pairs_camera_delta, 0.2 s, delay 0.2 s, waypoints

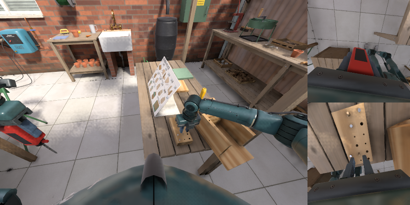R 170 155 620, 0 72 69, 99 -11 11, 24. L -397 97 350, 1 72 69, 100 -1 0, 42. Base. Head 0 44. Camera 633, 0 -72 -70

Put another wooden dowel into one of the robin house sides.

R: position x=+2 y=+10 z=+12 rotation rx=+0.3 ry=+0.0 rz=+0.0 | L: position x=+0 y=-1 z=-1 rotation rx=-0.2 ry=+0.2 rz=+0.9 grip=-10 | base forward=+0 left=+0 turn_left=+0.0
